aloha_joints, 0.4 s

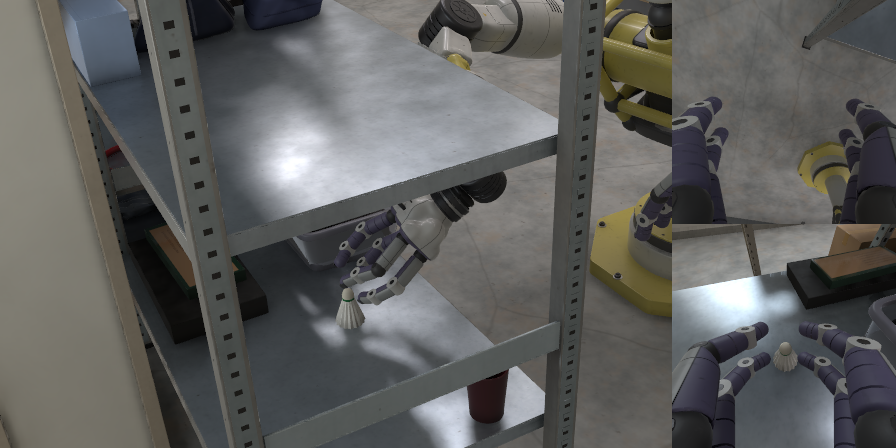R joints 134 0 -122 73 -118 74 17, 1105 -72 412, 73 -35 -58, -43 -90 0, 49, tips 29 -38 235, 29 37 234, -29 37 234, -29 -38 234. L joints 156 55 -110 90 -67 104 -50, 772 526 630, 0 0 -100, 10 -99 0, 202, tips 29 117 235, 29 -117 235, -29 -117 235, -29 117 235. Torso joints 28. Camera 1918 1218 1445, -45 -74 -51, -83 56 -9
[2.729, 0.959, -1.914, 1.576, -1.172, 1.819, -0.868, 1.00, 0.029, 0.117, 0.235, 0.029, -0.117, 0.235, -0.029, -0.117, 0.235, -0.029, 0.117, 0.235, 2.335, -0.002, -2.137, 1.266, -2.062, 1.299, 0.302, 0.24, 0.029, -0.038, 0.235, 0.029, 0.037, 0.234, -0.029, 0.037, 0.234, -0.029, -0.038, 0.234, 0.028]

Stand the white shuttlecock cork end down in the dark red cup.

[2.730, 0.959, -1.914, 1.576, -1.172, 1.820, -0.868, 1.00, 0.029, 0.117, 0.235, 0.029, -0.117, 0.235, -0.029, -0.117, 0.235, -0.029, 0.117, 0.235, 2.325, 0.003, -2.142, 1.256, -2.072, 1.285, 0.302, 0.20, 0.029, -0.033, 0.234, 0.029, 0.031, 0.233, -0.029, 0.031, 0.233, -0.029, -0.032, 0.233, 0.028]
